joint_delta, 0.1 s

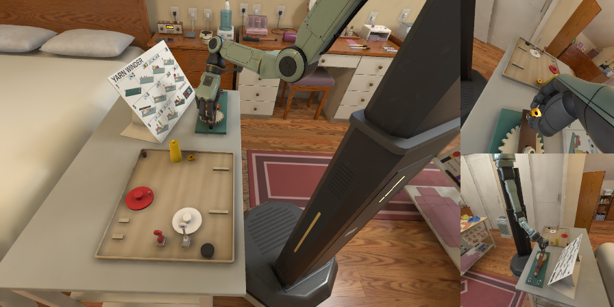R joints -19 14 73 34 -102 -111, 433 230 90, 0 0 -100, -67 74 0, 17, tips 20 37 148, 30 72 150, 7 74 150, -14 52 67. Torso joints 793. Base. Camera -282 526 630, 62 -35 -70, -45 -89 5

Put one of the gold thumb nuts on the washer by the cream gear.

R499502487499510495485t504531488i497483493m500485493r500500500 B500500500
